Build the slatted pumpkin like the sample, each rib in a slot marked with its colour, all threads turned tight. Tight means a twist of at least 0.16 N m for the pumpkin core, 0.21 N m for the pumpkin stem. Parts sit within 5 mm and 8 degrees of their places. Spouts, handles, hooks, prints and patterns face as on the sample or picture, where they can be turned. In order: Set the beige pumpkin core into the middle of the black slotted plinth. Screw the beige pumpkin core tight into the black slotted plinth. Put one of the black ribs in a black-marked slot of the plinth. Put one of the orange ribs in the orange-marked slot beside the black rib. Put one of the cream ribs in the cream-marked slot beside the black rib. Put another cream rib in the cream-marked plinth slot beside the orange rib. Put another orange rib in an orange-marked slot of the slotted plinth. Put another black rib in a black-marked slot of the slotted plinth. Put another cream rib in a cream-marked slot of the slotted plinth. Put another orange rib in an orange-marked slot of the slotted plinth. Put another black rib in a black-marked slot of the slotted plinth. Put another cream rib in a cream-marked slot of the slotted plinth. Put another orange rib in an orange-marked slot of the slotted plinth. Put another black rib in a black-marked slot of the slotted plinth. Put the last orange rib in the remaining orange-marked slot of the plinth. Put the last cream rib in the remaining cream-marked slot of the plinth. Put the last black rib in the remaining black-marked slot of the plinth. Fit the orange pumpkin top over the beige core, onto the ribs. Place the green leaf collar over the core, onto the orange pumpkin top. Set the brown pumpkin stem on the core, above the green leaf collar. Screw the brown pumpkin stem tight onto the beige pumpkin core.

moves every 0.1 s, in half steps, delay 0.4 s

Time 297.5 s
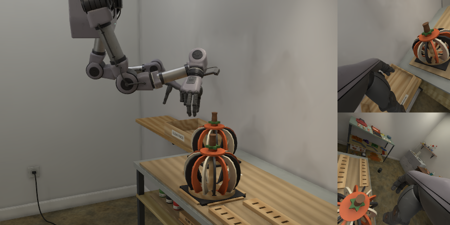C512 R524586656500600499469499405060t515510625i524584625m505585626r489540566l473538559e455561692 L508608817500600500400500498096t515512623i526395624m505394625r484394622l460398603e403562810

hold
hold
hold
hold
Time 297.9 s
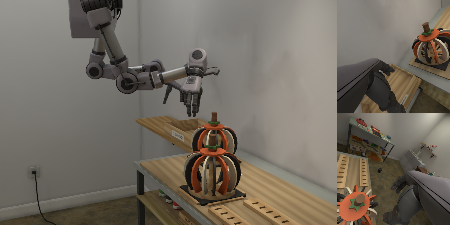C512 R524586656499600499469499405060t515510625i524584625m505585626r489540566l473538559e456561692 L508608817500600500400500498096t515512623i526395624m505394625r484394622l460398603e403562810

hold
hold
hold
hold
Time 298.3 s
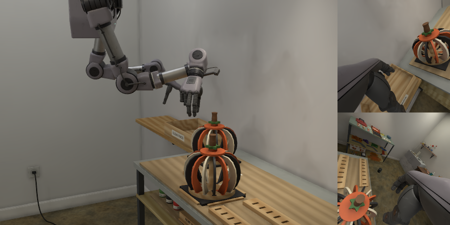C512 R524586656499600499469499405060t515510625i524584625m505585626r489540566l473538559e456561692 L508608817500600500400500498096t515512623i526395624m505394625r484394622l460398603e403562810

done
